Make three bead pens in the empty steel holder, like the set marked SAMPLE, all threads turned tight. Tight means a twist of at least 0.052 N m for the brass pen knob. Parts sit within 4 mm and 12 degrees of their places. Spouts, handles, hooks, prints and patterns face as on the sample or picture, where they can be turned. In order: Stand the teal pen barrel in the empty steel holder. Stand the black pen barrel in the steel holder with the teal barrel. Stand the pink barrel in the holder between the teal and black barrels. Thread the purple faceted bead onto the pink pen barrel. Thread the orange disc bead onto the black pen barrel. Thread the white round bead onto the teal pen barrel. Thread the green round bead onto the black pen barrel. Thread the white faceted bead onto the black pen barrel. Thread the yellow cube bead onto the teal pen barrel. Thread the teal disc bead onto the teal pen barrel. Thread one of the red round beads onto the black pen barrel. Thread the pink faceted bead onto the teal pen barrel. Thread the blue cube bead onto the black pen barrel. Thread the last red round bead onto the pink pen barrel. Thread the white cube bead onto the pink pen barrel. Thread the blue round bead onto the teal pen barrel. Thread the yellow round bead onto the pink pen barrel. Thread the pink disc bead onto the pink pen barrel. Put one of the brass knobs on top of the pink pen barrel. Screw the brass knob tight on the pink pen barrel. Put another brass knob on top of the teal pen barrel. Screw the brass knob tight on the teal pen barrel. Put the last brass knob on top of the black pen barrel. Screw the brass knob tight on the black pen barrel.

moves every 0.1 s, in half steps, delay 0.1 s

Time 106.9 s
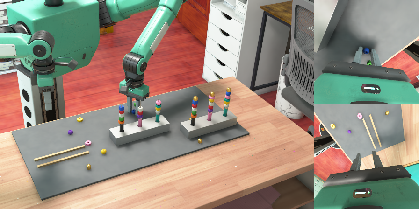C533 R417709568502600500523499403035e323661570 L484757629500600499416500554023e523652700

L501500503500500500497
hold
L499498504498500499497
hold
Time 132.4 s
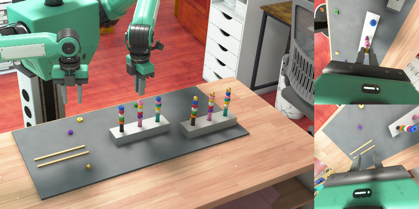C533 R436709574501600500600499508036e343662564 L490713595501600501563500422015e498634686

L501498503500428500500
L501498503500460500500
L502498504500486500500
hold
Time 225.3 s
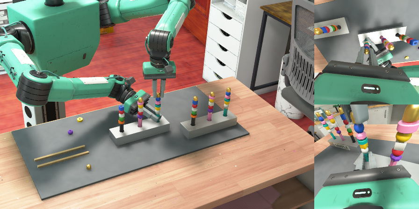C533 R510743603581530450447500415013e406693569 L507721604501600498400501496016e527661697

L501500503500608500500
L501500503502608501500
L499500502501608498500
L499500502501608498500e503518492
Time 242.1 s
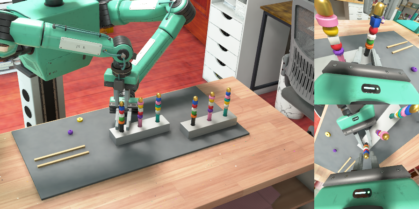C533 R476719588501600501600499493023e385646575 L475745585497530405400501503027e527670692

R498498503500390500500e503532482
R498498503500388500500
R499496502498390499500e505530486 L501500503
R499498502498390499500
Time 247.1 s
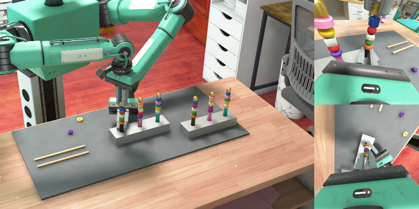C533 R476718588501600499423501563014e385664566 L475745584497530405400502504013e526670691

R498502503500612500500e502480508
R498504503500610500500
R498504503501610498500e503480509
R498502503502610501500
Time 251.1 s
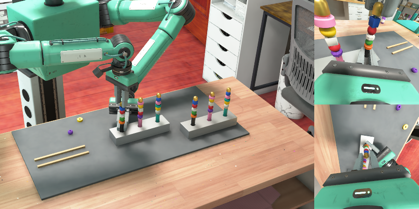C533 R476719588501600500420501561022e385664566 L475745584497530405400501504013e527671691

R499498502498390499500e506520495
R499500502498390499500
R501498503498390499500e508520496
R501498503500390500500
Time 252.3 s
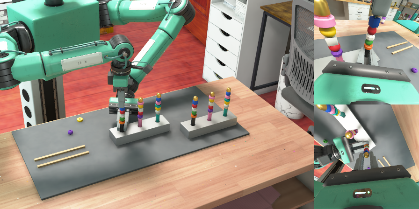C533 R476719587502600501504501400019e386675563 L475745584497530405400501504013e527671691

hold
R501498503500500500497
hold
R501500503500502500497
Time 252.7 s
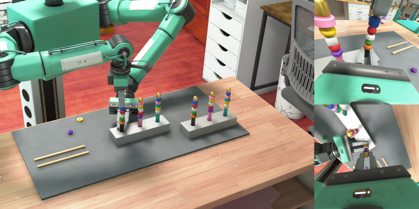C533 R476718587502600500507500400016e386675563 L475745584497530405400500503013e527671691

hold
hold
hold
R499500502500528500500
R499500502500558500500
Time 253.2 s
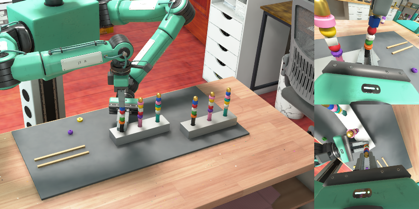C533 R476718587502600500506500400015e386675563 L475745584497530405400500503013e527671691

R499500502500584500500e502488504
R499502502502602501500
R499502502502610501500e504484505
R499502502500610500500
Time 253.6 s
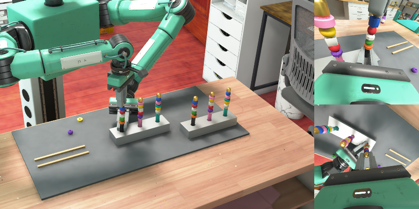C533 R476718588502600500451501413015e386673563 L475745584497530405400501504013e527670691

R499502502499610502500e503482507
R499504502499612502500
R499504502500610500500e501484506
R498504503500610500500
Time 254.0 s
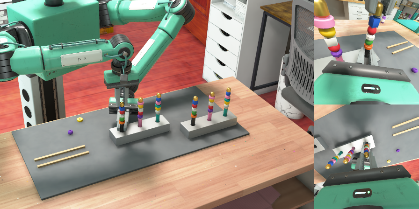C533 R476718588502600500403501477015e385669564 L475745584497530405400501504013e527670691

R498504503500610500500e503482507
R498504503502610501500
R498504503502610501500e504482508
R499504502501610503500
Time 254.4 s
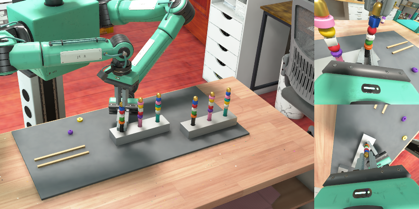C533 R476718588502600500417502555015e385665565 L475745584497530405400502504013e527670691

R498504503501610503500e506482509
R498502503500610500500
R498502503500610500500e505478511
R499504504502610501500
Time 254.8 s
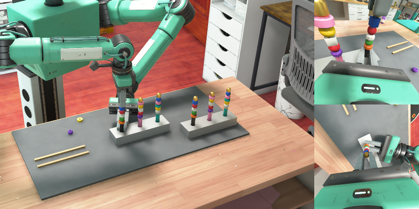C533 R476719588501600500484500599015e385660567 L475745584497529404400502504013e527671691

R499502504502612501500e507474515
R499502504502610501500
R499502504502610501500
R499502504502610501500e507476515
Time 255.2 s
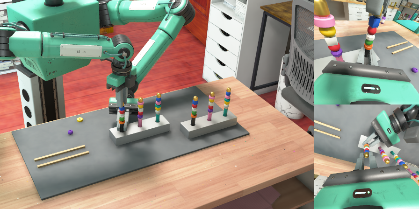C533 R476719588501600500562499579015e385655570 L475745584497529404400501504013e527671691

R501502503500610500500
R499502504500610500500e506472519
R499502504502610501500
R501502503502610501500e510472521
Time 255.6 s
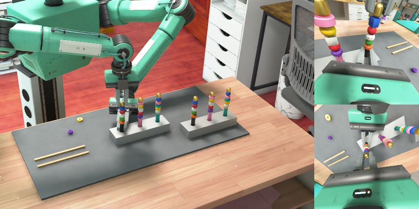C533 R476719588502600501600498509015e385649573 L475745584497529404400501503013e527671691

R501502503500610500500
R501502503500608500500e510468524
R499502504500592500500
R501502503500572500500
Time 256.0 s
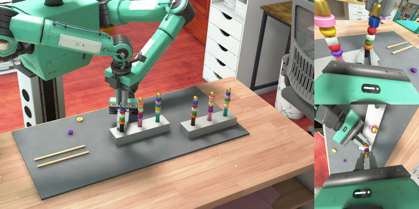C533 R476719588502600501575499434015e385642578 L475745584497530405400500503013e527671691

R501502503500540500500
R501502503500514500500
hold
hold
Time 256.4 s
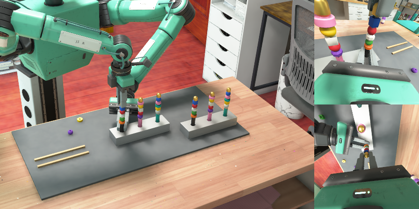C533 R476719588502600501548499412015e386639580 L475745584497530405400500503013e527671691

R501502503500470500507
R501502503500440500500e504520488
R501500503500414500500
R499496504498398499500
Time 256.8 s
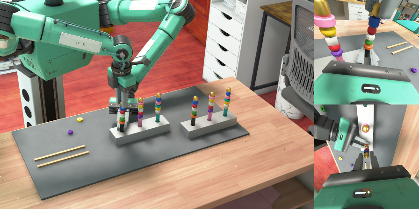C533 R477719588502600501565500424022e386641579 L475745584497530405400500503013e527671691

R498496503498392499500e502534477
R499498504500390500500
R499498504500390500500e505532482
R499498502499390502500
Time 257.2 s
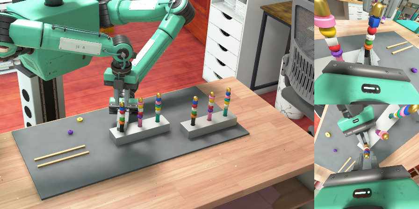C533 R476719588502600501600498492022e385648574 L475745584497530405400500503013e527671691

R501496503497390501500
R501498503500390500500e506532485
R498498503500390500500
R498500503500390500500e504526488
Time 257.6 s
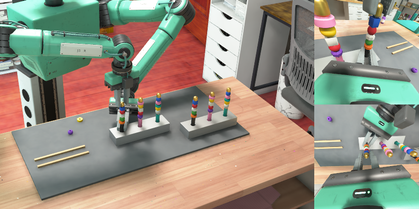C533 R476719588501600501574499568022e385654570 L475745584497530405400500504013e527671691

R499500502500390500500
R501498503498388499500e507526490
R499498502498390499500
R498498503499390502500e506524492
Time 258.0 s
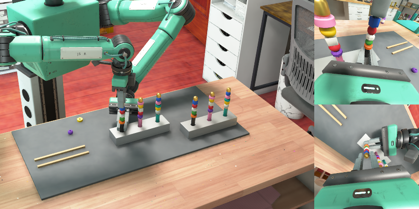C533 R476719588501600500500500600022e385659568 L475745584497530405400500503013e527671691

R498500503499390502500
R501498503500390500500e505522493
R499500502500390500500
R499498502498390499500e505522493
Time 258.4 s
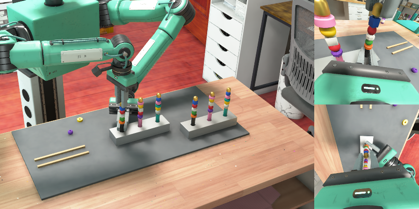C533 R476719588501600500427500569022e385664566 L475745584497530405400500503013e527671691

R499498502498390499500
R501498503500388500500e506520495
R501500503500390500500
R501500503500390500500e505520496
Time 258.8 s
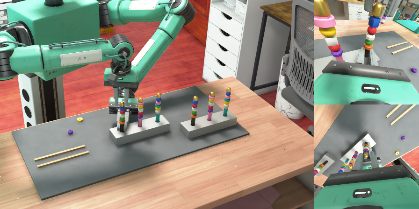C533 R476719588501600500400501493022e385669564 L475745584497530405400500503013e527671691

R499498502498390499500
R500498500498390499500e505518496
R502498501500390500500
R501498503500392500497e507516497
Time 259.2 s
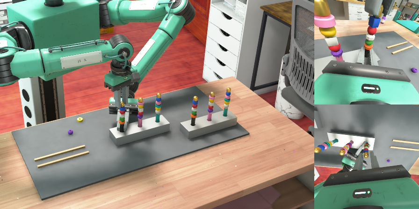C533 R476719587502600500437501423022e386673563 L475745584497530405400500503013e527671691

R501500503498406499500
R501498503498428499500
R499498502500458500500
hold
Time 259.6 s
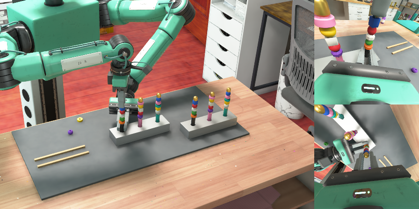C533 R476719587502600500500500400019e386676563 L475745584497530405400500503013e527671691

R501498503
R499498504500502500497
hold
R499498502500500500497
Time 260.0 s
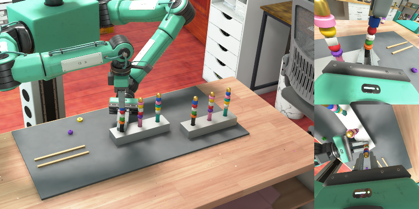C533 R476719587502600501507500400016e386676563 L475745584497530405400500503013e527671691

hold
hold
hold
R501500503500528500500e505492503
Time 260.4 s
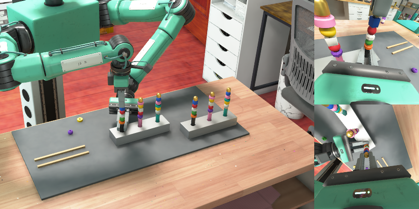C533 R476719587502600501507501400015e386676562 L475745584497530405400500503013e527671691

R501500503500560500500
R499500502499584502500
R499500502499600502500e502488504
R499502502500608500500
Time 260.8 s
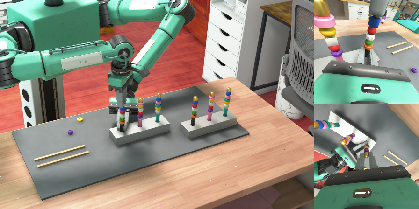C533 R476719588502600500460501408015e386674563 L475745584497530405400501503013e527671691

R499502502500612500500e499484504
R499502502500612500500
R499502502500610500500e503482507
R499502502500610500500
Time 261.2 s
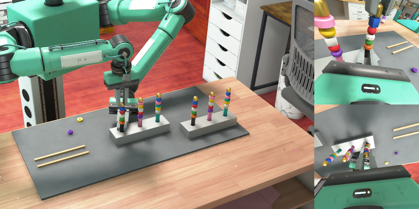C533 R476719588502600500406502467015e385671564 L475745584497530405400501504013e527670691

R498502503499612502500e501484506
R498502503501610503500
R498502503502610501500e503482507
R498502503500610500500
